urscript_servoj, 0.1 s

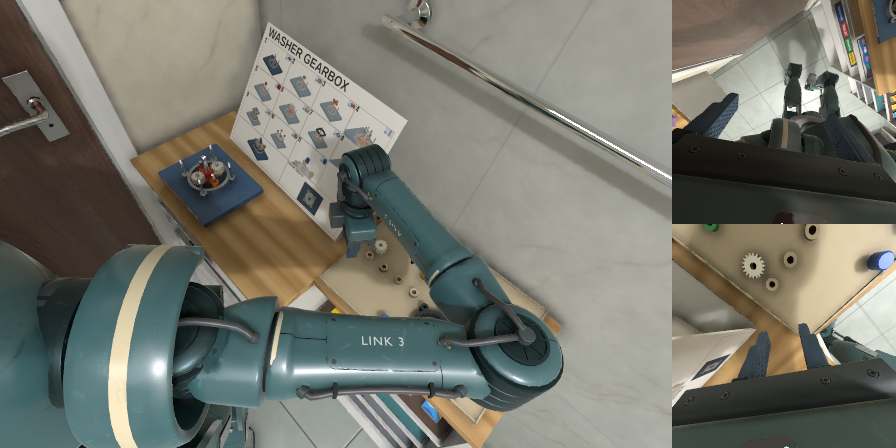R joints 93 96 -100 122 -94 84 -72, 314 -424 86, 1 0 -100, -99 -14 -1, 37. L joints 166 54 -110 109 -33 115 -119, 240 243 454, 0 0 -100, 0 -100 0, 110. Torso joints 372. Base. Camera -56 -344 679, 57 -7 -82, -2 -100 8
servoj([1.6288, 1.6761, -1.7419, 2.1345, -1.6387, 1.4723, -1.2536]) # right
rq_move(168) # right
servoj([2.9058, 0.9422, -1.9250, 1.9108, -0.5743, 2.0126, -2.0770]) # left
rq_move(0) # left
set_torso([0.372])
set_base([0.000, 0.000, 0.0000])

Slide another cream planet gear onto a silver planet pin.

servoj([1.5964, 1.6832, -1.7370, 1.9690, -1.6254, 1.4439, -1.3685]) # right
servoj([2.9045, 0.9412, -1.9255, 1.9101, -0.5760, 2.0122, -2.0782]) # left
set_base([0.000, 0.000, 0.0002])
